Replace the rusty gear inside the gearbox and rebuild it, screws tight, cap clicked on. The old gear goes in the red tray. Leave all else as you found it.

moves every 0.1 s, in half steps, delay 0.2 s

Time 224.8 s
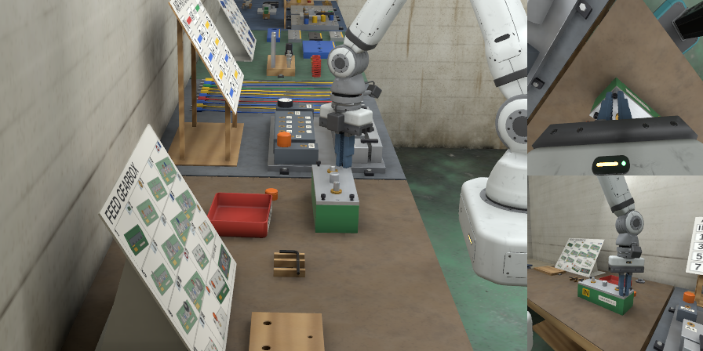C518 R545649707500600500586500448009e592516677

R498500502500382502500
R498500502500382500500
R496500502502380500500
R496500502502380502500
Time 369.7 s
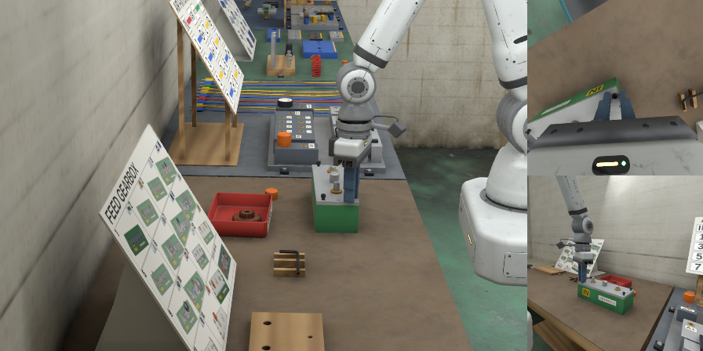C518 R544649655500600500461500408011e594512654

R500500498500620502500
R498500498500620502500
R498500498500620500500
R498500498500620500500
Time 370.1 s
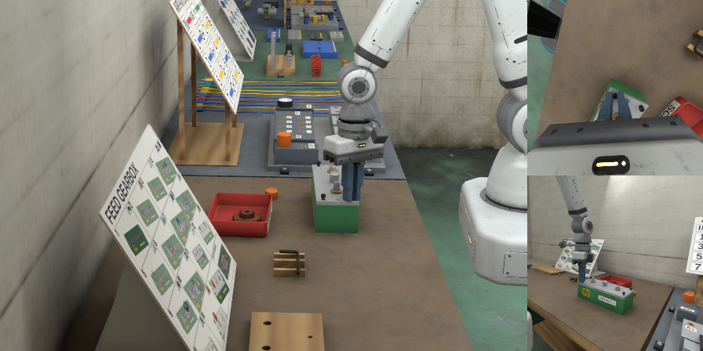C518 R544649655500600500405500469009e594512655

R496500496500620500500
R496500498500620500500
R496500498500620502500
R494500498500620502500
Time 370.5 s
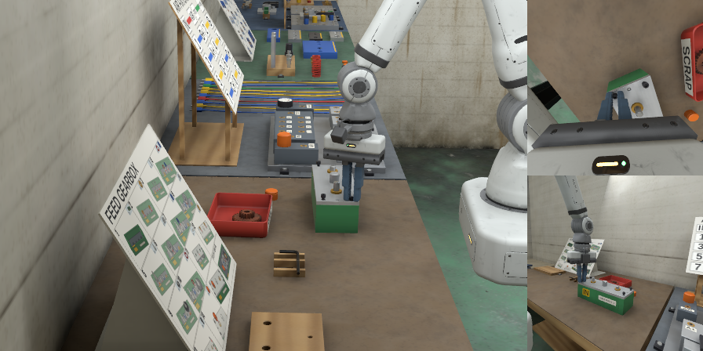C518 R544649655501600500417500555009e594512654

R494500498500620502500
R494500498500620502500
R494500500500620502500
R494500500500620502500
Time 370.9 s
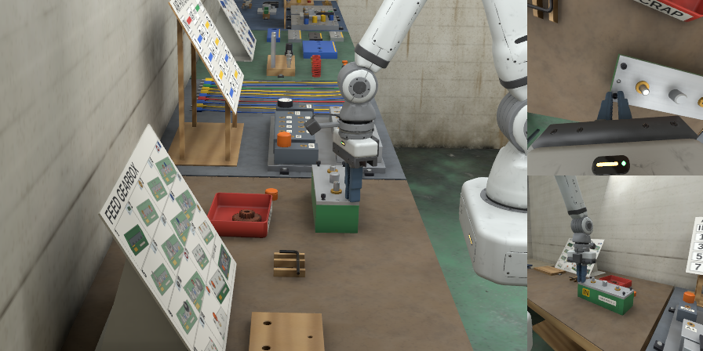C518 R545649655501600500491500600009e594512654

R494500500500620502500
R494500502500620502500
R494500502500620502500
R494500502500620502500
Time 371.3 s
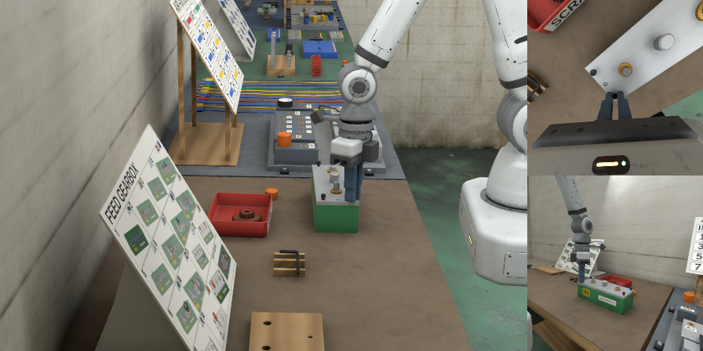C518 R544649655501600500572500569009e594512654

R496500502502620502500
R496500502502620500500
R496500502500620500500
R496500502500620502500
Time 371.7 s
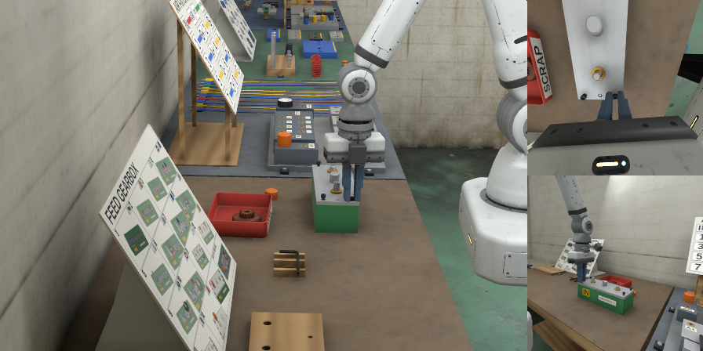C518 R544649655501600500599499487009e594512654

R496500500500620502500
R496500500500620502500
R496500500500614500500
R498500502500572500500
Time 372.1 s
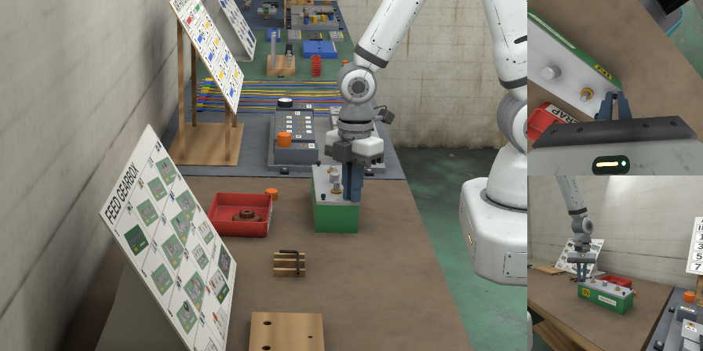C518 R544649655500600500552499415009e594512654

hold
R500500502502504500500
hold
hold
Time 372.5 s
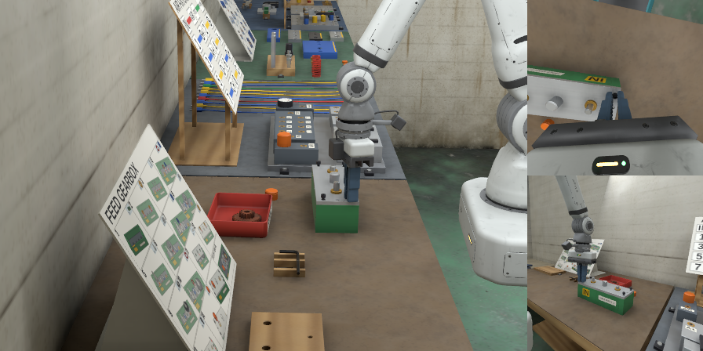C518 R544649655500600500522500402008e594512655

R500500502500500502512
hold
hold
hold
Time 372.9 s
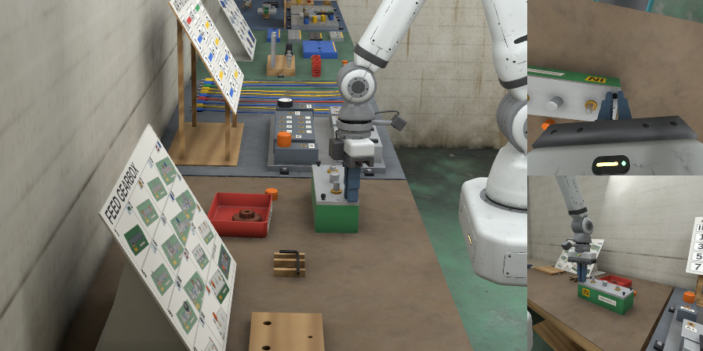C518 R544649655500600500522500402013e594512655

hold
hold
R500490498
R500478500500498500500
R500470502500490500500
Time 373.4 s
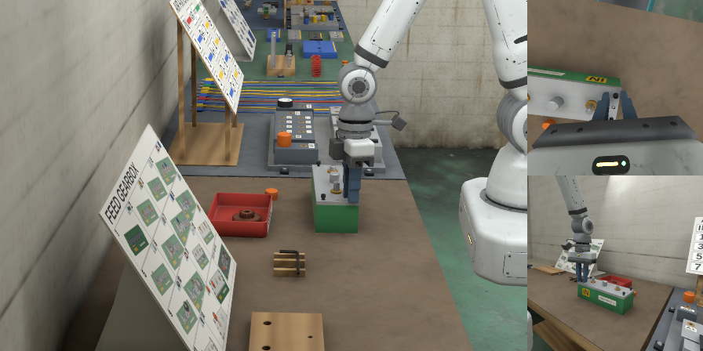C518 R544649655500600500522500402020e595512654

R500468506500478498500
R496470514500448500500
R494472524500418500500
R494476534500398500500
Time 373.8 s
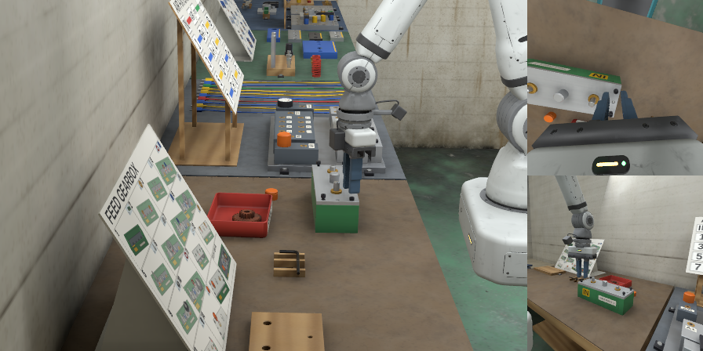C518 R543642656500600500535500406020e601510655

R490482540500388500500
R488490542500384500500
R490494542502382500500
R492496542502382500500
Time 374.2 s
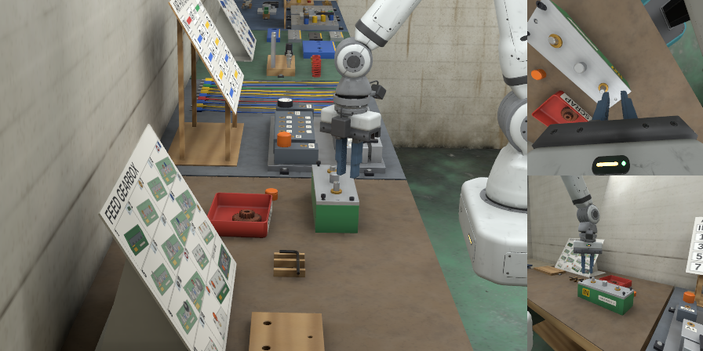C518 R541638664500600500591500458020e603510657

R492498542500382500500
R490502542500382500500
R490502542502382500500
R490502542502382500500
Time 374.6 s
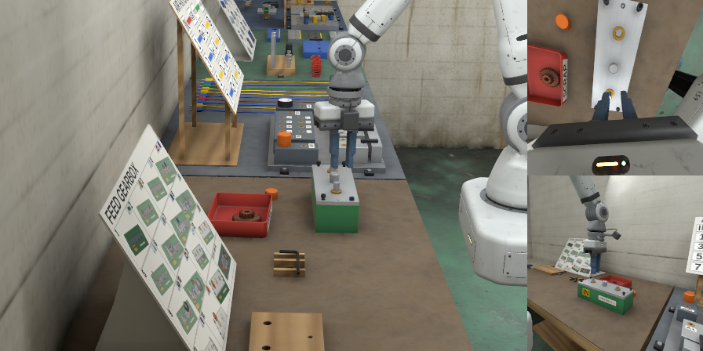C518 R540637673500600499590500544020e601510660

R490502542500382500500
R490504542500382500500
R490504542502382500500
R492504542502382500500
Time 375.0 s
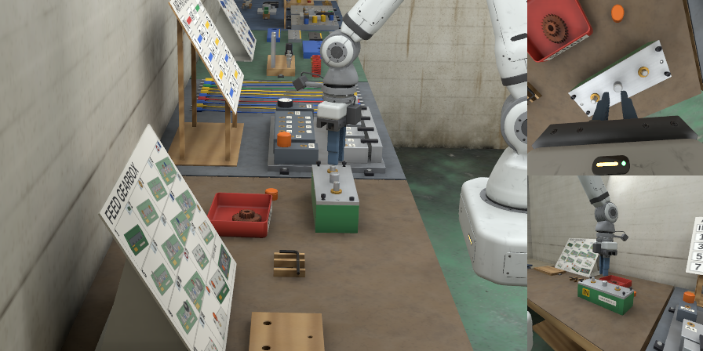C518 R537638682500600499523501597020e597512664

R492504542500382500500
R490506542500382500500
R490506542502382500500
R490506542502382500500
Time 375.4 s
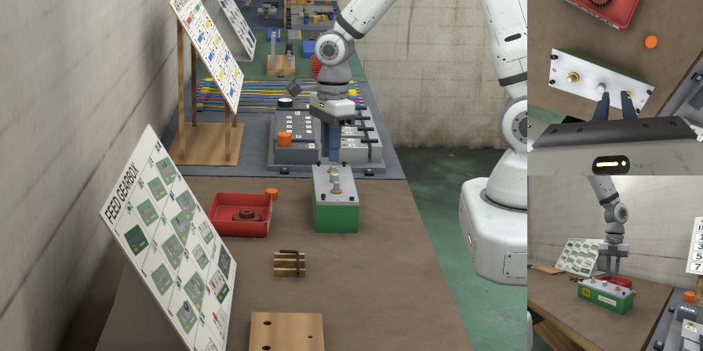C518 R535639691500600499439501579020e594513668

R490506542500382502500
R492510542500384500500
R490510542502384500500
R492512534500390500500
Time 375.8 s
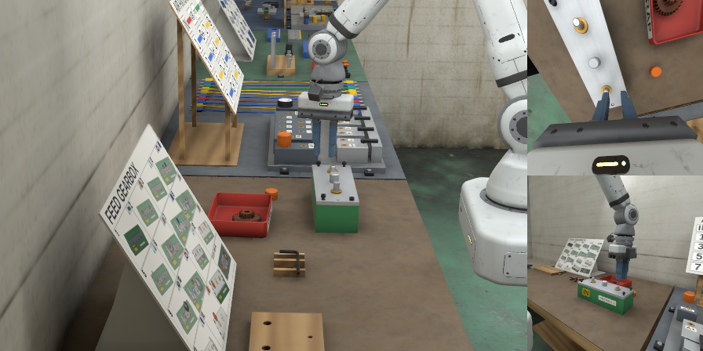C518 R533640700500600499400500502020e590516673

R494512528500404500500
R496512518500436502500
R498510508500466502500
R500506504502486500500
